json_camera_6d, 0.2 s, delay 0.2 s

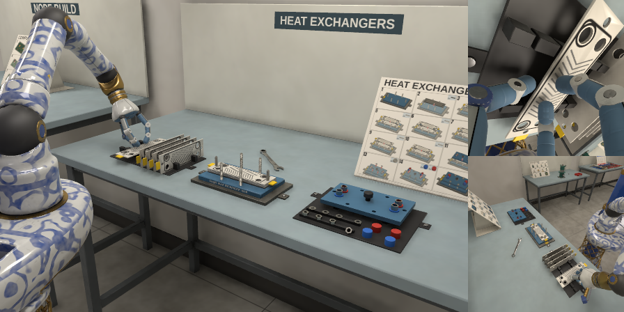R -314 -46 1422, 43 90 0, 68 -32 -66, 25, tips 0 -21 146, 17 10 146, -17 10 147. Base. Camera 496, -1 -94 -35
{"arm": {"position": [-0.314, -0.046, 1.422], "rotation": [0.598, -0.287, 0.749, 0.678, -0.318, -0.663], "gripper": 0.025, "thumb": [0.000, -0.021, 0.146], "index": [0.017, 0.010, 0.146], "middle": [-0.017, 0.010, 0.147]}, "base": [0.000, 0.000, 0.000]}

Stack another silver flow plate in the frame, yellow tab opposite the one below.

{"arm": {"position": [-0.300, -0.047, 1.412], "rotation": [0.600, -0.284, 0.748, 0.772, -0.041, -0.635], "gripper": 0.074, "thumb": [0.000, -0.047, 0.146], "index": [0.041, 0.024, 0.146], "middle": [-0.041, 0.023, 0.147]}, "base": [0.000, 0.000, 0.000]}
